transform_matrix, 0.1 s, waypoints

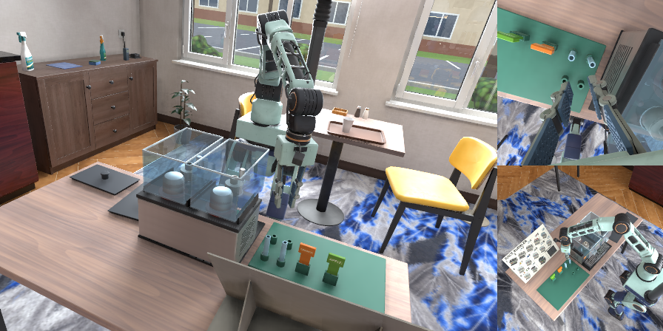R 553 248 223, -1 -1 -100, 55 -84 0, 28. Base. Camera 1327 389 691, -85 -29 -44, -37 92 11
matrix: 0.838 0.546 -0.011 0.553 0.546 -0.838 -0.008 0.248 -0.014 0.001 -1.000 0.223; gripper: 0.028
base: 0.000 0.000 0.000

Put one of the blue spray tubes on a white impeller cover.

matrix: 0.821 0.571 -0.004 0.569 0.571 -0.821 -0.005 0.270 -0.006 0.002 -1.000 0.162
